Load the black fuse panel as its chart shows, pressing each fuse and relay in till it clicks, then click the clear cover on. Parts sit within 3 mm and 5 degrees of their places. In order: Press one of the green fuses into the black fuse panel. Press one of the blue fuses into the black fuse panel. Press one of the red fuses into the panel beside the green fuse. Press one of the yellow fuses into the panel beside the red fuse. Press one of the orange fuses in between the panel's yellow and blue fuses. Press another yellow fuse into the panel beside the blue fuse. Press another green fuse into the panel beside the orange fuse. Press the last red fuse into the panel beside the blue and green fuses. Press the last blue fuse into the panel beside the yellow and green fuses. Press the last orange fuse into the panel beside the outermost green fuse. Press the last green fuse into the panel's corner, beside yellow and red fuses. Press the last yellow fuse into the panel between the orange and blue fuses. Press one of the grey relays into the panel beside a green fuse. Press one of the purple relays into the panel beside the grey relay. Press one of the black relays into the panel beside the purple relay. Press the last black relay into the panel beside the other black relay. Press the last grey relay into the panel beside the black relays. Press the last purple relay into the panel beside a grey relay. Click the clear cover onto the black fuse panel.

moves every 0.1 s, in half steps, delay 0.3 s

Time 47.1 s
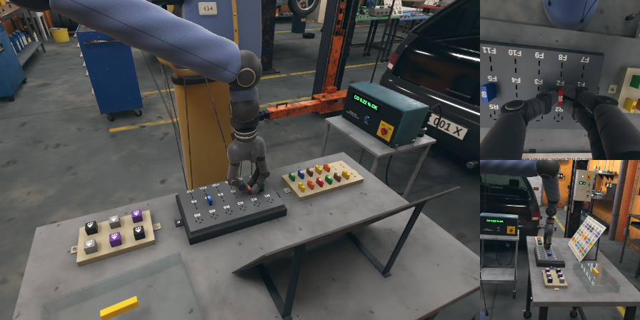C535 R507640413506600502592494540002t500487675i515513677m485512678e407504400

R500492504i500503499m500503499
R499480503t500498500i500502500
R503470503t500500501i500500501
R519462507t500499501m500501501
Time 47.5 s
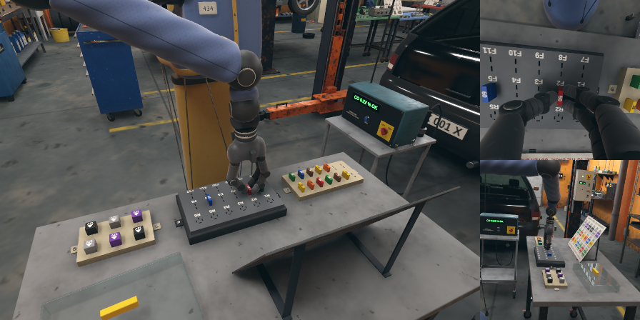C535 R506640413506600502592494539008t500484676i515515677m485515678e407503400

R537458514i500500501
R568468524e560484496
R594484532t500499500e591496496
R606494535500502500500e607506499
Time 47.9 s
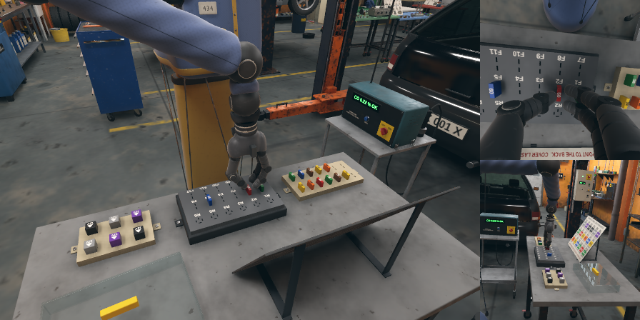C535 R507635413506600502592494539012t500483676i515517678m485517678e407501400

R606496535e598510501
R604496535e602512506
R603498536500500500500e604514509
R604498534e601512513
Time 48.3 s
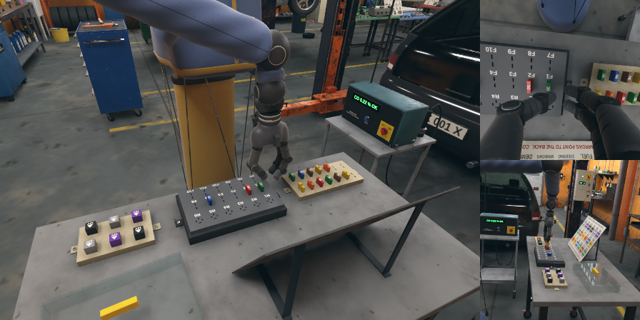C535 R525631419505600502592494539013t500482676i515517678m485517678e425499400

R604500535e601514519
R604498535
R604498535497502499500
R606494535e597512528
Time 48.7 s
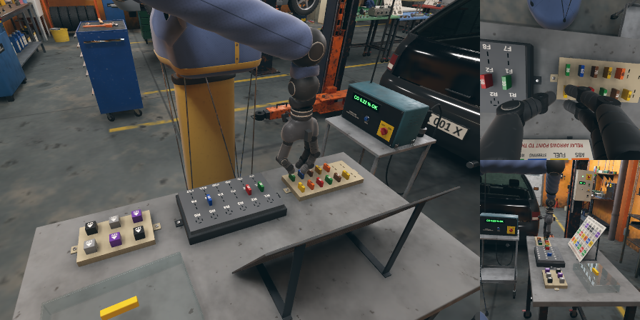C535 R547631426505600503592494539013t500482676i515517678m485517678e448500402

R604498535e597512533
R597502533500500500500e588514534
R588510532e586522538
R571516525e564522530
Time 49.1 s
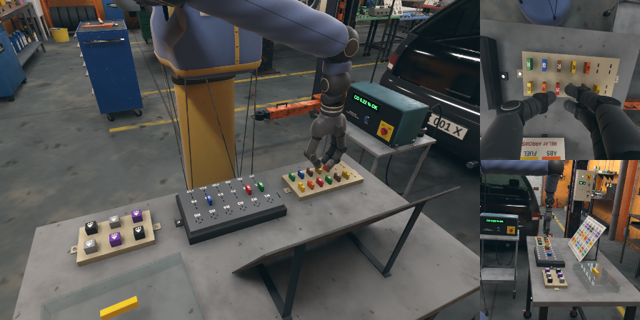C535 R570631433505600502592495538013t500481676i515517678m485517678e469503408

R550524519
R529526511
R513522505
R503518503
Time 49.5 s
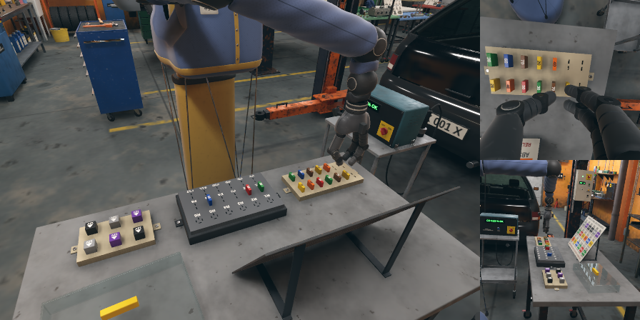C535 R588633439504600502593495538013t500482676i515517678m485517678e487506416

R499510503
R499502503
hold
hold
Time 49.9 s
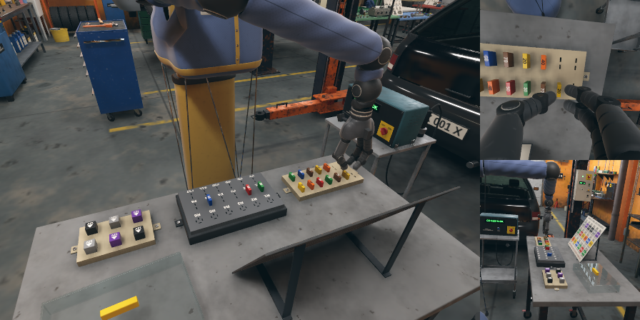C535 R592638440505600502593495538013t500481676i515517678m485517678e491510418

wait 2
R501508502
R501516502
R501522502
R501524502
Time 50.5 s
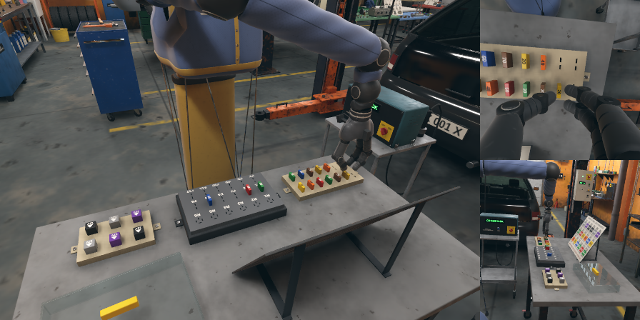C535 R592639440505600502592495538013t500481676i515517678m485517678e491510418

R501522502
R501516502t500503501i500495500m500495500
R501508502t500504501i500494500m500494500
R500504504t500505500i500494500m500494500
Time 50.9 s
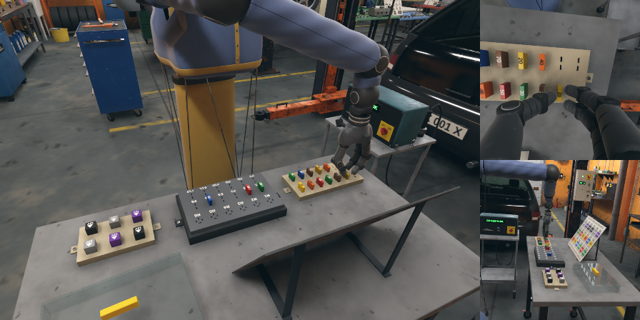C535 R592643440505600502592495538013t500481676i515517678m485517678e491514418

Ri500494500m500494500
Rt500507497i500495498m500495498
R501498502t500517492i500487494m500487494
Rt500527485i500480489m500480489
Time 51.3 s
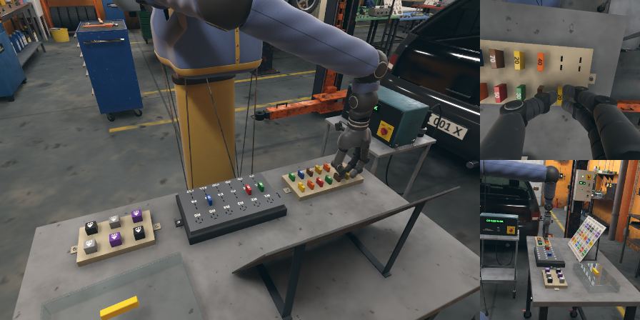C535 R592646440505600502593495538006t500484677i515513679m485513679e492516418

Rt500529484i500479489m500478489
R501490502i500478490m500478489
R501478502i500478489e503484501
R499460503
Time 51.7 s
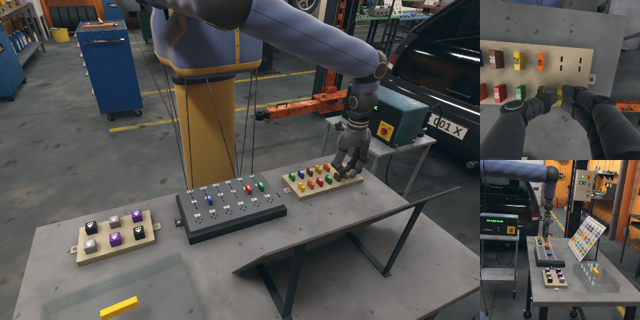C535 R592646440505600502592495538002t500486676i515511678m485511678e492516418

R496442502
R475430494
R449426486
R423446476e425460466
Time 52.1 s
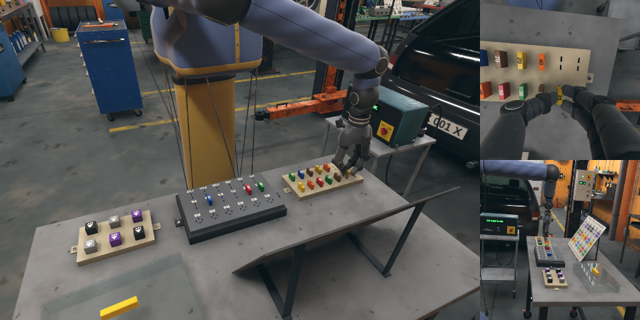C535 R592642440505600502592495538002t500487676i515511678m485511678e491512418

R408472472e413474463
R400488469e409486465
R401494471e408492468
R401500471e407498470
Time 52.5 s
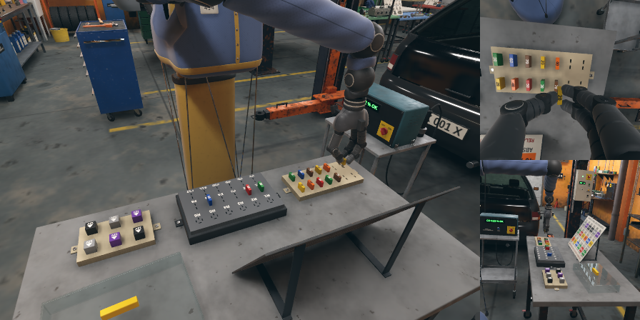C535 R583629437506600502592494538002t500487676i515511678m485511678e480503413

R401500471e407496475
R401500471e404494478
R401498471500502500500e404498483
R402496470e398496485
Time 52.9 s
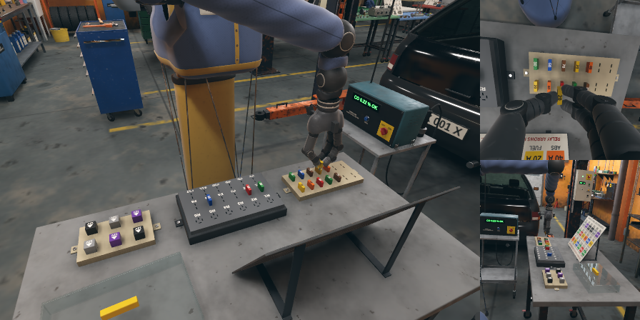C535 R561627430506600502592494538002t500487676i515511678m485511678e460500405

R401498471e403494490
R401498471e400496493
R401496471e400496498
R401498471e397496501
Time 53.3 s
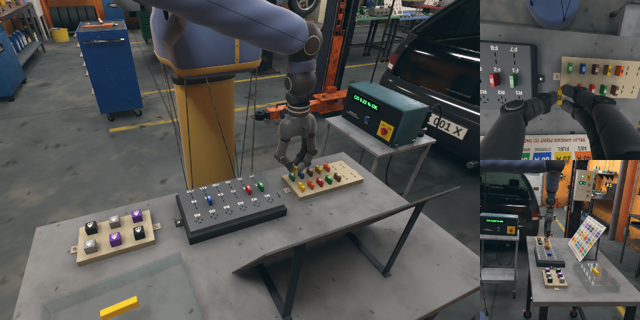C535 R540627423506600502593494537002t500487676i515511678m485511678e438498401

R400498469e399498505
R406500473e402500508
R416502475e412504510
R434510480e434508509
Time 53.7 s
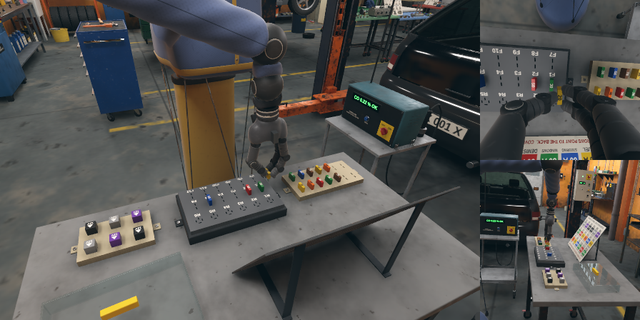C535 R518627416506600502593494537002t500487676i515511678m485511678e416496400

R454518486e459512506
R475524494
R493522499
R499514503
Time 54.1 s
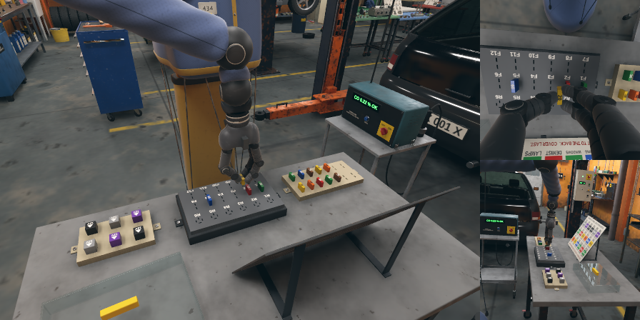C535 R500629410506600502593493537002t500487676i515511678m485511678e398497402

R500508504t500528485m500477488
hold
R502500504
hold
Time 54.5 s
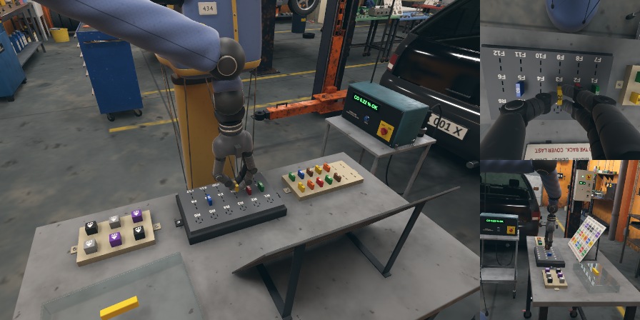C535 R497633409506600502593494537002t500487676i515511678m485511678e396499402

hold
hold
hold
hold
R501504502500504500500
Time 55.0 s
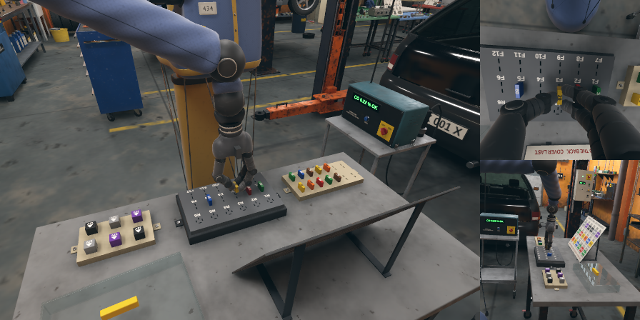C535 R497634409506600502593494537002t500487676i515511678m485511678e396500402

R501510502500506500500
R501510502
R501508502500502500500
R502508504
R502510504
hold
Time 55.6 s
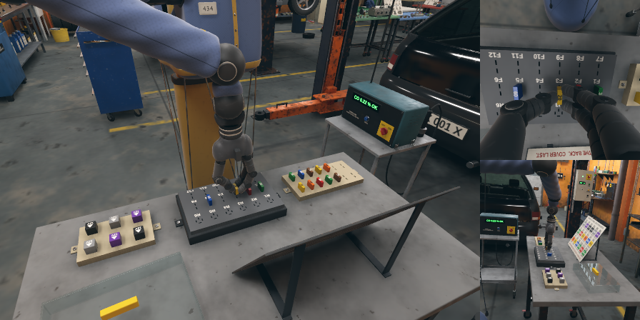C535 R497636409506600502594494534002t500487676i515511678m485511678e396501402

hold
hold
R499508503
R499516503
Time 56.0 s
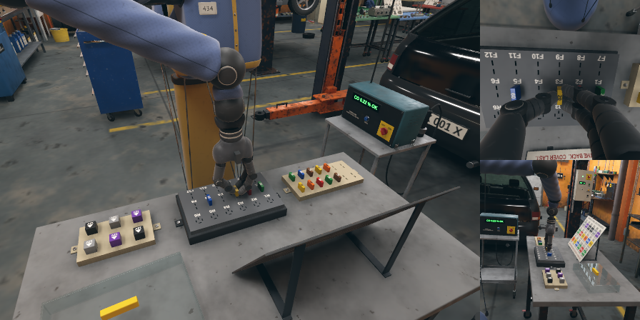C535 R497638409506600502594494534002t500487676i515511678m485511678e397503401

R502520504
R502520504
R499518503
Rm500478490
hold
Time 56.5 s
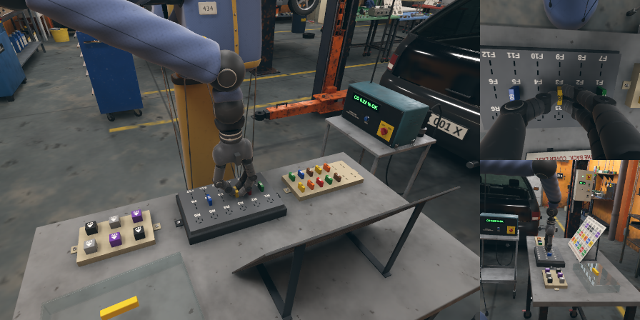C535 R497639409506600502594494534002t500487676i515511678m485511678e397504401

hold
R501504502t500515493i500489495m500488495
R501500502t500499500i500499500m500499500e500498500
R502498504t500499500i500501500m500501500
R502496504t500498500i500502500m500502500
Rt500497500i500503500m500503500
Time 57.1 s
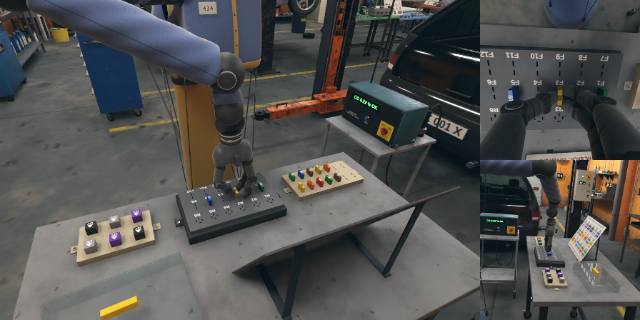C535 R497640409506600502594494534002t500487676i515511678m485512678e397505401

R500492504t500497500i500504500m500504500
R500480504t500497500
R503468503t500501500m500501500
R518460509t500501500
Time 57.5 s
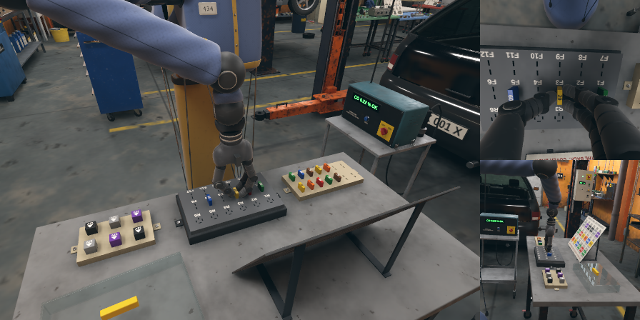C535 R497640409506600502594494534008t500483676i515514678m485514678e397504401

R536458521
R564468534t500499500e560484492
R590484547500498500500e590494489
R601496552e606504491
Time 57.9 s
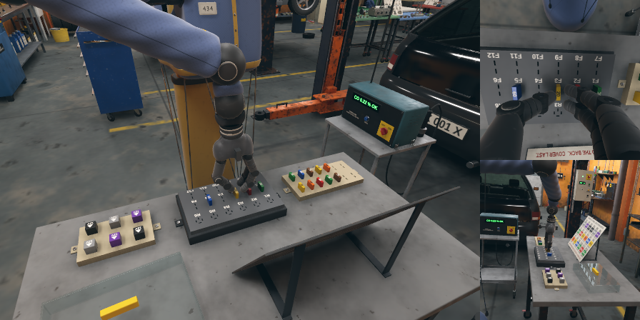C535 R498635409506600502594494534012t500482676i515517678m485517678e397501401

R600498555m500501500e603510494
R597496552500498500500e596512498
R597498552e600512502
R597498552e604512507
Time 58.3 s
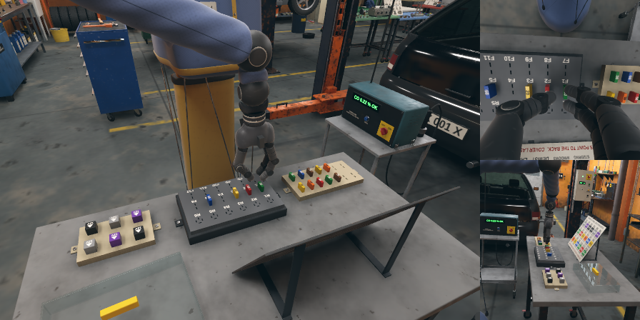C535 R515631418506600502594494535013t500481676i515517678m485517678e415499400

R601498552e604510511
R601498552
R599500553500498500500
R597496552
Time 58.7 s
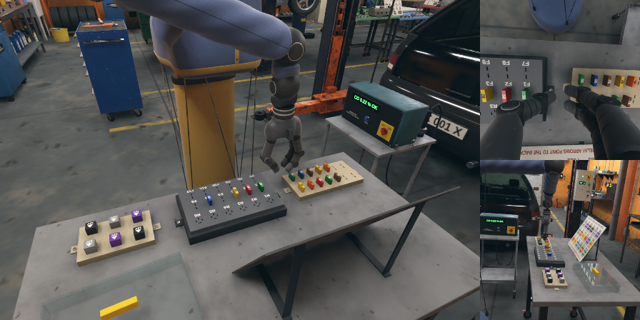C535 R535631429505600502593494535013t500481676i515517678m485518678e437500401

R597498552497498499500e601508528
R593502549e595510529
R587506546e587516530
R568514537e567522526
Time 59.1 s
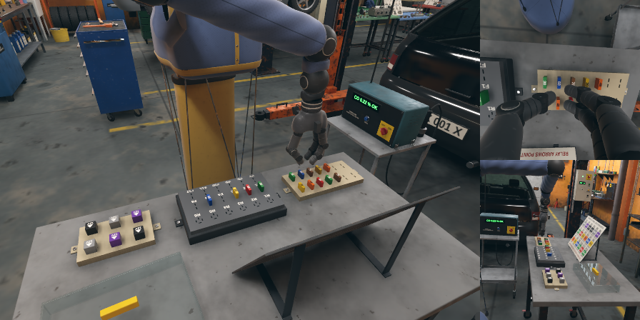C535 R557631440505600503593495536013t500481676i515517678m485518678e459503405

R548524528500498500500
R527524516
R512522508
R504516505
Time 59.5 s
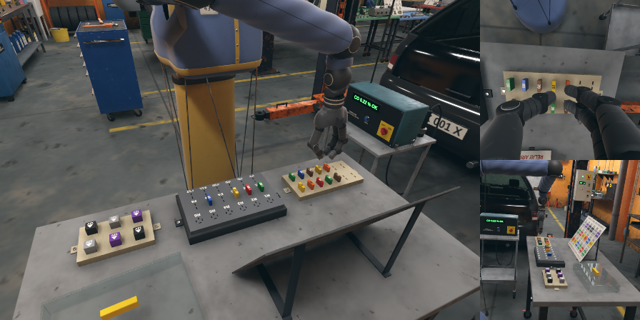C535 R574633449504600501593495537013t500481676i515517678m485518678e478505412

R502510504
hold
R501500502
hold
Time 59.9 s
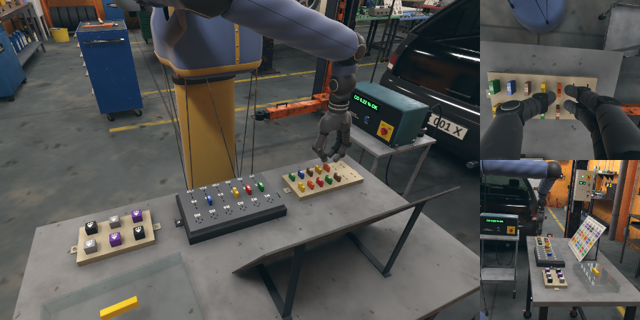C535 R578638451504600502593495537013t500481676i515517678m485518678e483509413

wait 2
R501508502
R501516502
R501524502
R501526502
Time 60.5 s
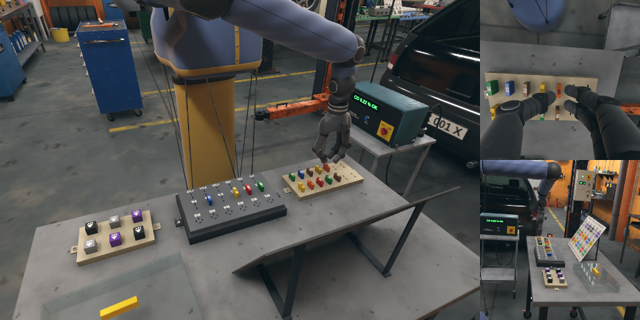C535 R578639451505600502593495537013t500481676i515517678m485518678e483510413

R499522503
R501516502t500503501i500496500m500496500
R501508502t500504501i500495500m500495500
R502504504t500504500i500495500m500495500e502502504
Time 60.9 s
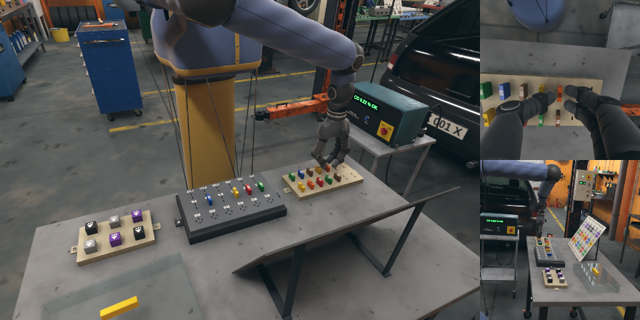C535 R578644451504600502593495537013t500481676i515517678m485518678e483513414

Rt500506500i500495500m500495500e502498499
Rt500506498i500496499m500496499
Rt500516492i500488494m500488494
Rt500525486i500480490m500480490
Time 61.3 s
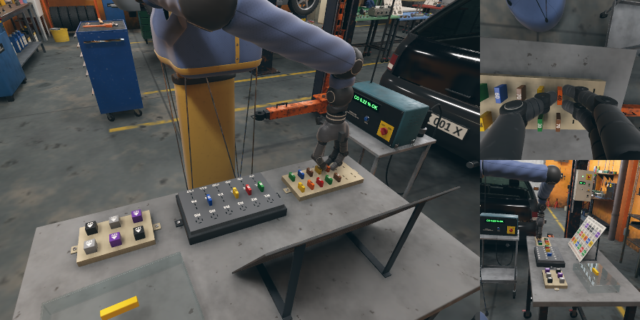C535 R578646451505600502593495537006t500484677i515513678m485514678e484515414

Rt500528484i500478489m500478489
R501490502m500478489
R501478502
R501458502
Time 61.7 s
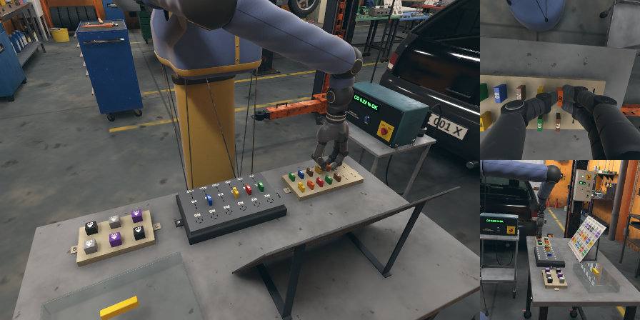C535 R578646451505600502593495537002t500487676i515512678m485512678e484514414

R496442502
R476430491e467454486
R451428479e443450478
R427446466e417460468
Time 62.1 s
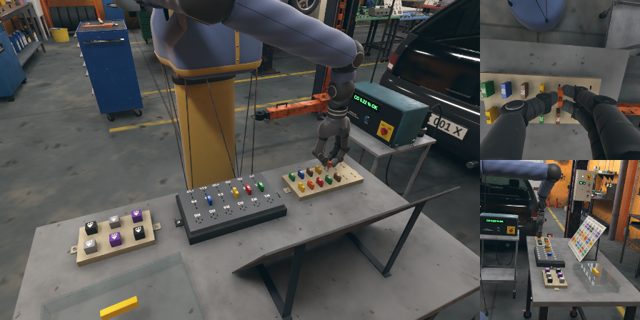C535 R578640450505600501593495537002t500487676i515512678m485512678e483512413

R411472460e408478468
R405490456e402490468
R407496455500500500500e399494472
R407498455e399492476
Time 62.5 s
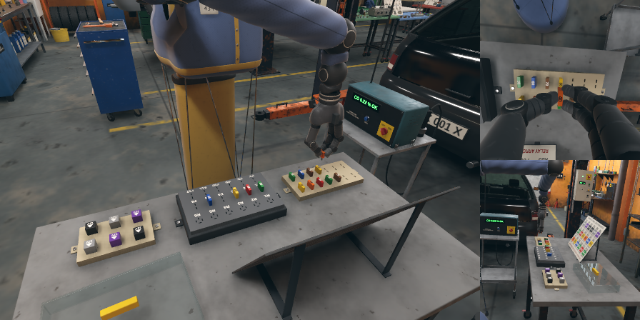C535 R566628445505600501593495537002t500487676i515512678m485512678e472502409

R405498456e399494481
R405498456e396494484
R407498457e400496489
R405498456e397494492
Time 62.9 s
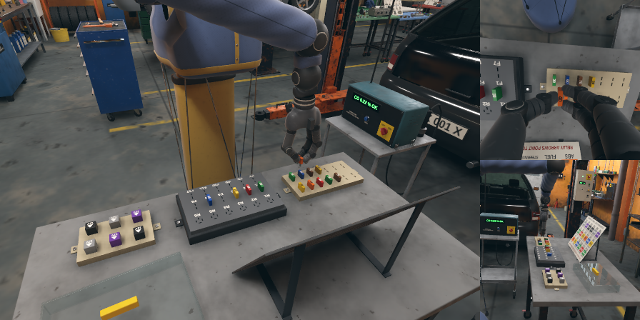C535 R546628434506600501593494537002t500487676i515512678m485512678e450499403

R405498456e395494496
R407498455e399500500
R404498454e394496505
R405498456e396498508
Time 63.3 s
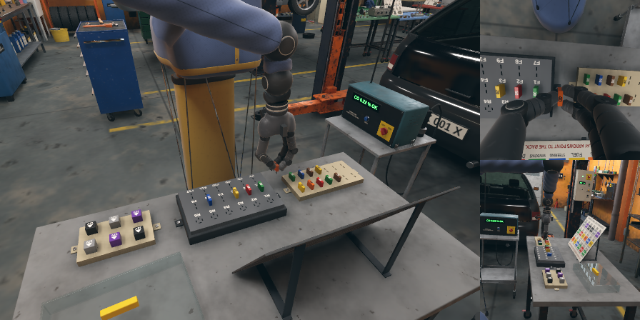C535 R525628424506600502593494537002t500487676i515512678m485512678e428498400

R405498456e398498512
R413498459e406496515
R421502464e419502515
R436510470e433510513
